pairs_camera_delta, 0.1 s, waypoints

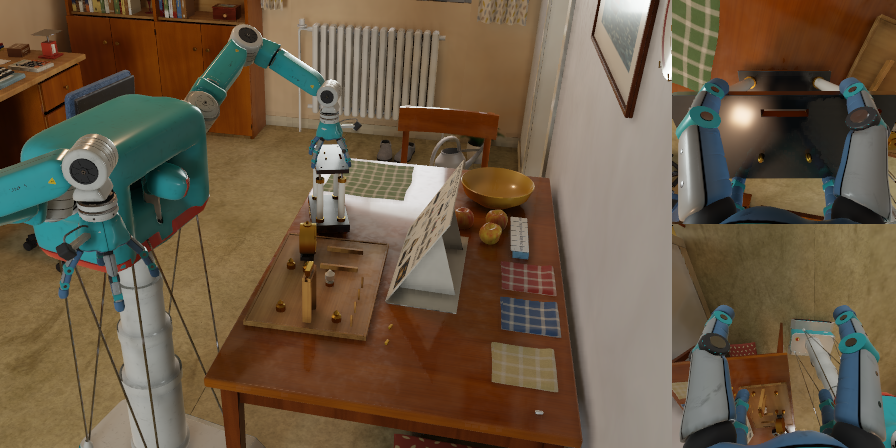R -371 94 1145, -2 87 48, -45 -44 77, 126, tips 0 -73 123, 72 0 123, 0 72 123, -72 0 123. L -21 -207 2210, 0 88 48, 78 31 -55, 126, tips 0 77 120, 77 0 120, 0 -76 120, -75 0 120. Base. Camera 1847, 2 -88 -48

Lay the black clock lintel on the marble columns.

R: position x=+0 y=+0 z=+0 | L: position x=-1 y=+2 z=-2 rotation rx=-0.2 ry=-0.5 rz=+0.4 grip=-1 thumb thumb_x=+1 thumb_y=-33 thumb_z=+7 index index_x=-45 index_y=+8 index_z=+6 middle middle_x=+4 middle_y=+32 middle_z=+7 ring ring_x=+32 ring_y=+8 ring_z=+6 | base forward=+0 left=+0 turn_left=+0.0
